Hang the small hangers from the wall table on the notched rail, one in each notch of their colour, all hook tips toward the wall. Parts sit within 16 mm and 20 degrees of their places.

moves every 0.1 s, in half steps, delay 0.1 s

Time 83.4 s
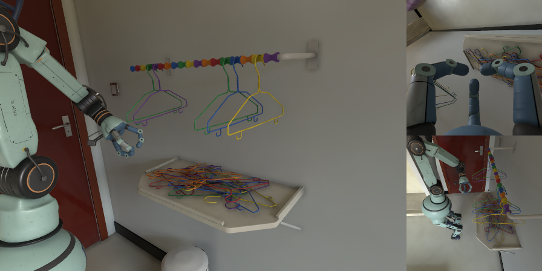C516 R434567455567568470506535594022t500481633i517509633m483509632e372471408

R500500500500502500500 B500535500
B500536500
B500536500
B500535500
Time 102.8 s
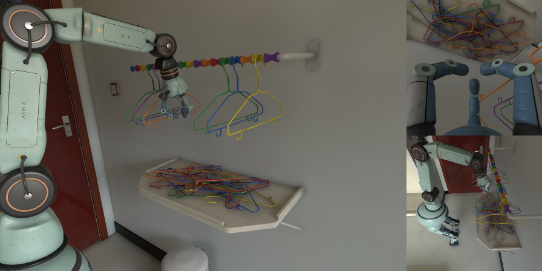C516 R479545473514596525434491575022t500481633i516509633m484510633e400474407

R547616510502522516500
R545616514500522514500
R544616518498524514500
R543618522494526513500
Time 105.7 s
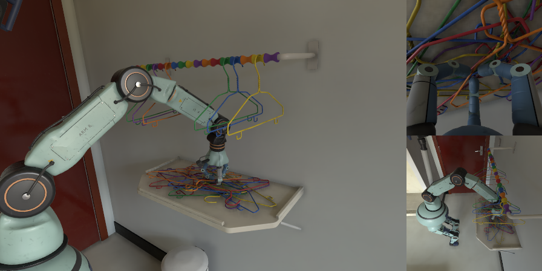C516 R505614486494599515483484597014t500486633i513507633m487507633e446510436

Rt500504500i495497500m505498500
Rt500504500i495497500m505498500
Rt500505500i495497500m505497500
Rt500499500i495497500m505497500
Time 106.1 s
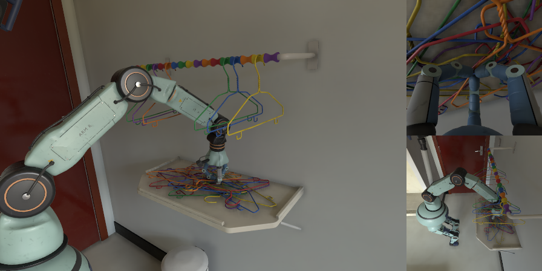C516 R505614486494599515483484597004t500490633i508505634m492505633e446510436

Rt500503498i496497497m504497497
Rt500504497i495497495m504497496
Rt500506497i494497495m505497495
R500498500
R498494500500502500500
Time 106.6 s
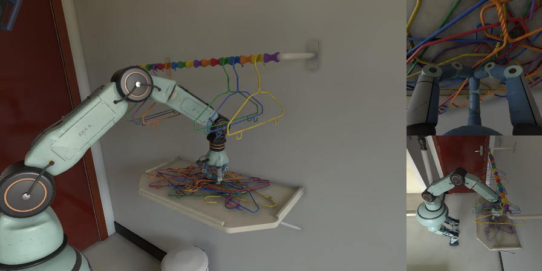C516 R505614486494599515483484597001t500490633i506504633m493505633e446510436

R498488500i494495495m506496495
R498484498500502502500t500506497m506495495
R496476499500504502500t500506496i493495494m507495494
R496466503500506502500t500507496i492494493m508494494
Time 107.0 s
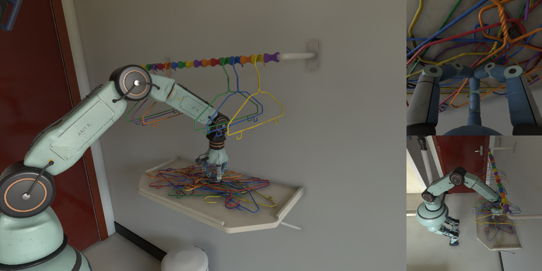C516 R505612485493599515484484598001t500491633i506505633m493505633e445509436

R491450507500508502500
R487434510502514502500t500507495i491493492m509494492
R477416509506520503500t500508495i490493491m510493492
R469402502508524503500
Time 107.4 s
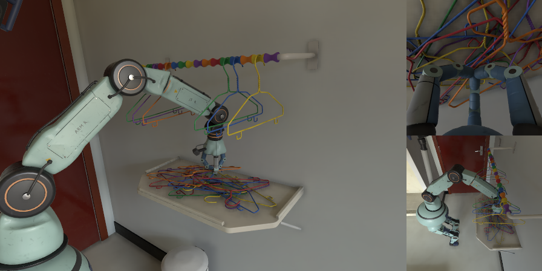C516 R503601487493598516492484598000t500491633i506505634m494505633e441504434

R469400478508526503500t500509494i489492490m511493491
R470410452508526503500i488491489m512492490
R472428426506522501500t500510493i488491488m512492489
R470444409504520499500
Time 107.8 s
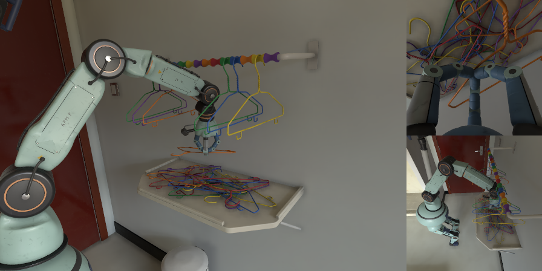C516 R496581482495597523511478597000t500491633i506505633m494505633e430490425

R467456403500522498500t500511492i486490487m513491488
R461464400496524497500i486490486m514491487
R452474403495526495500
R448480404491528495500t500512491i485489485m515490486
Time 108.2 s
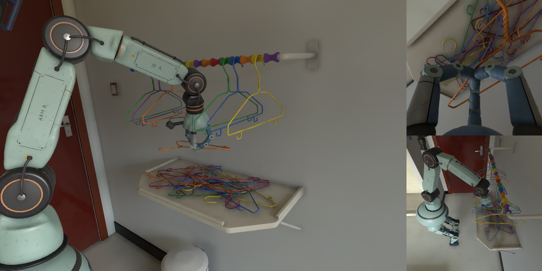C516 R489570462502597525526476593000t500491633i505505633m494505633e414479413

R450486405486532498500t500513491i484489484m516490485
R456492407486536500500
R468498407483540504500t500514490i483488483m517489484
R480502409483542508500t500514489i483488482m517488483
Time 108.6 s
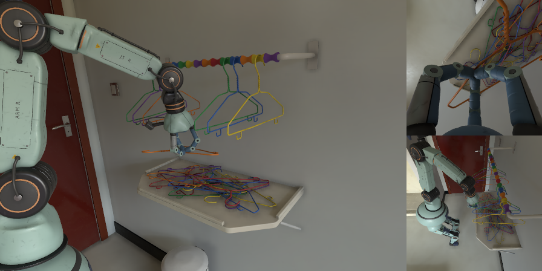C516 R478567441509598517548481586000t500492633i505505633m494505633e397473404

R491502418485540510500i482487481m518488482
R495502431487536508500
R501500450491528507500t500515488i481487480m519487481
R503500466493520505500i480486479m519487480
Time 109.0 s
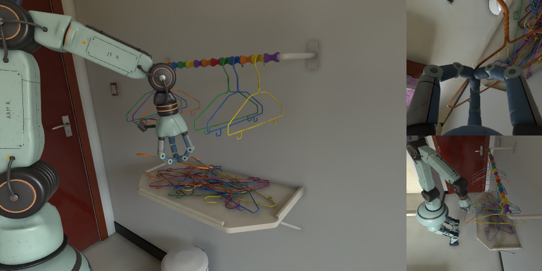C516 R475567422507600504572492569000t500492633i505505633m494505633e392472403

R502500482t500516487i480486478m520487479
R501500496498502500500
R500500500
hold
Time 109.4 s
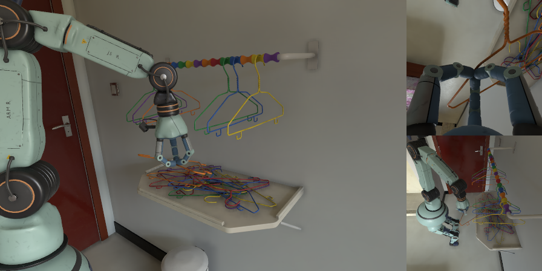C516 R475567418505600501578495562000t500492633i505505633m494505633e393472403

R500500500500502500500i481487479m519487480
R503500494500508500500t500512491i485489485m515490486
R504498486502514500500t500509494i489491489m511492490
R507496479502522498500t500507495i491492491m509493492
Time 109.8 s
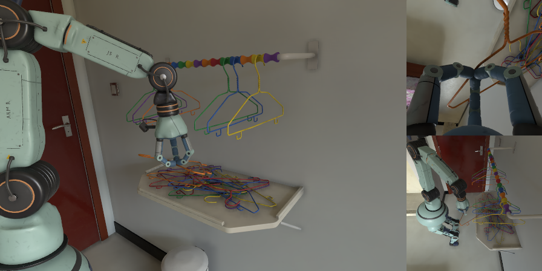C516 R475567417505600501580495560000t500492633i505505633m494505633e393472403

R507494475503528496500t500506496i493493493m507494494
R510492467504536497500t500505497i494494494m506495495
R513492461504544497500i495495495m505495495
R514492455503550496500t500504497m505496496
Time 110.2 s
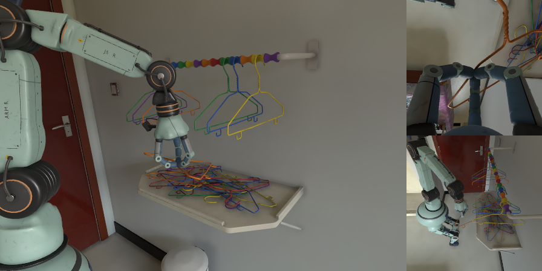C516 R477566412507600502590493542000t500491633i505505633m494505633e392472403

R514490453505552495500i496495495m504496496
R514490455505552495500t500504498i496495496
R512490455503554494500t500504498i496496496m504497497
R512490455503552494500
